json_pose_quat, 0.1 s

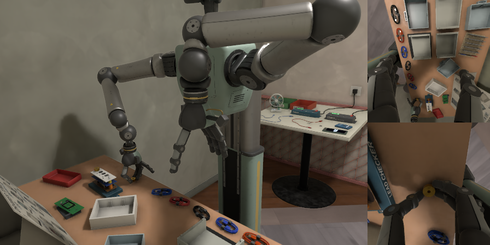R 341 -251 16, -1 -1 -100, -99 -14 1, 21, tips 0 -19 142, 23 16 144, 0 19 145, -23 97 134. L 415 323 349, 1 1 -100, 100 0 1, 126, tips 0 76 145, 23 -74 147, 0 -74 147, -23 -74 147. Base. Camera 812 806 645, -57 -77 -30, -79 61 -5
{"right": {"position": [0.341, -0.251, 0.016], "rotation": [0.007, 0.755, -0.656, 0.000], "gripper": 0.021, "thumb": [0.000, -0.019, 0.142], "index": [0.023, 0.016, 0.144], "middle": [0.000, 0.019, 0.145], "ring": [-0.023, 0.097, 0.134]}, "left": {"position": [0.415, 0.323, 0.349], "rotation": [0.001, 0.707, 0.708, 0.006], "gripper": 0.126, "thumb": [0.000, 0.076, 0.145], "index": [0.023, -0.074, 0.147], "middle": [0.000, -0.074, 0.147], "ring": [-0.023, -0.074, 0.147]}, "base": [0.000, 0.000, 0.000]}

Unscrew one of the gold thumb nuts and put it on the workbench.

{"right": {"position": [0.341, -0.252, 0.027], "gripper": 0.014, "thumb": [0.000, -0.021, 0.143], "index": [0.023, 0.020, 0.145], "middle": [0.000, 0.020, 0.145]}, "left": {"position": [0.414, 0.323, 0.349]}}
